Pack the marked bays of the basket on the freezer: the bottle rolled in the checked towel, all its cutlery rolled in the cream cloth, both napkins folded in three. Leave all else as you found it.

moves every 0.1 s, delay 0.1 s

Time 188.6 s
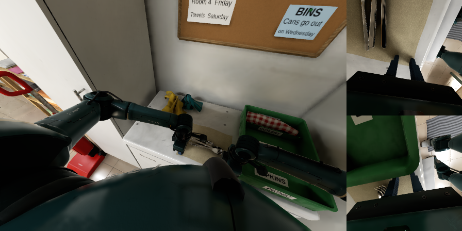C549 R557644294500600500461500408031e617573250 L510643319500600500461500408029e437571323

hold
hold
R500501500 L500501500
R500502500 L500503500
R500503500 L500504500
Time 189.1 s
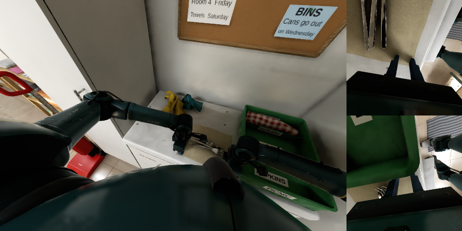C549 R558645294500600500461500408031e617573250 L510643319500600500461500408029e437571323

R500503500 L500503500
R500503500 L500504500
R500504500
L499503500
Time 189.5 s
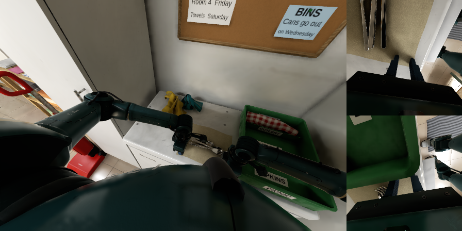C548 R558645294500600500461500408030e617573250 L510644319500600500461500408029e437571323

R500503500
hold
R500503500500500500497
hold
hold
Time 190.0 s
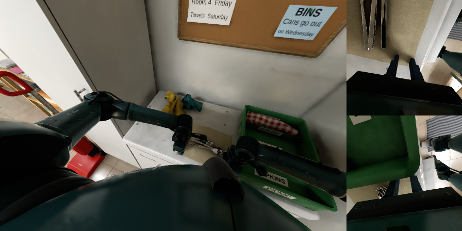C548 R557645294500600500461500408028e617573250 L510644319500600500461501408029e437571323

hold
hold
R501503501500500499497 L500503500499500501496
R501503502 L500503501
R502503503500500500495 L501503502500500500491
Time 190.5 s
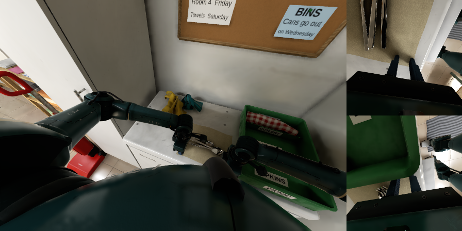C548 R557645295500600500461500408025e616573251 L510644319500600500461500408025e437571323

R502503504 L501503503
R503503504500500500494 L501503503500500500496
R502502504 L501503504
R502502503500500499496 L500503504499500500495
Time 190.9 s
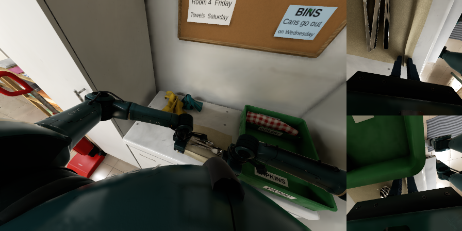C548 R558645296500600499462499408014e616573251 L510644320500600500461500408015e438571323

R502503503 L500503504
R502503503500501500495 L500503503500500500495
R502503504500501500495 L501503504500500500495
R502503503 L501503503
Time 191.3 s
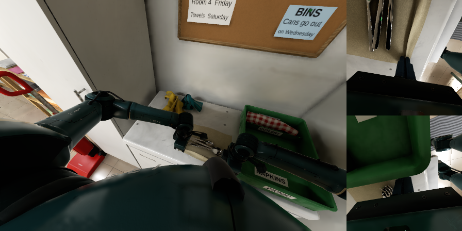C548 R559645297500600500461500408002e616573251 L511644322500600500461500408002e438571324

hold
R501503500500500500495
hold
hold
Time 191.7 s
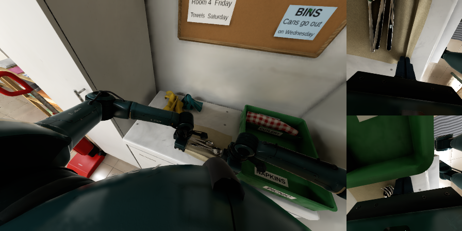C548 R559645297500600500461500408001e616573252 L511644322500600500461500408002e438571324

hold
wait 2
R501498500498500500500 L499499501499499501500
R501494500497500501500 L500495502498499502500
R501491502497500501500 L501491503497500502500
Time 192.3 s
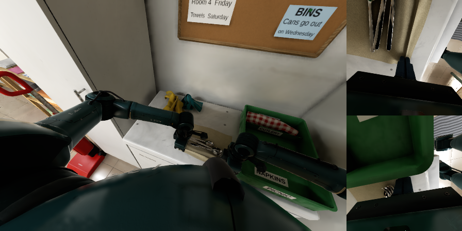C549 R559644297500600498461498408001e616572252 L511643322499600499461499408002e439570324

R502490502497500501500 L501490503497500501500
R502489503495500502500 L501490503496500502500
R502489505494500503500 L501489505494500503500
R503490507493500503500 L503489507493500503500
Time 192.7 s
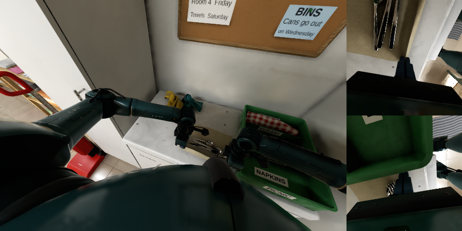C549 R559640298497600493461492408001e616570253 L511639323497600493461493408002e440568325

R503490508493500503500 L504490509493500503500
R504493509492500503500 L504493510493500503500
R505496509492500503500 L504496510492500504500
R505497510492500503500 L504498511492500504500
